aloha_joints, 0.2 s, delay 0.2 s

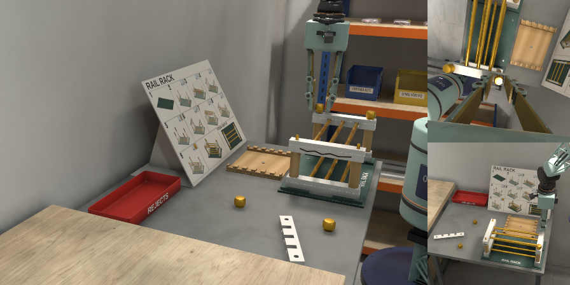R joints 34 13 131 0 36 120, 448 -279 971, 0 0 -100, 44 -90 0, 36. Torso joints 14. Base. Camera 1700 452 1316, -69 -65 -32, -69 72 3
[0.589, 0.231, 2.287, 0.000, 0.625, 2.101, 0.21, 0.014, 0.000, 0.000, 0.000]

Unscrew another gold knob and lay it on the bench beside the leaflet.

[0.589, 0.231, 2.287, 0.001, 0.625, 2.600, 0.09, 0.014, 0.000, 0.000, 0.000]
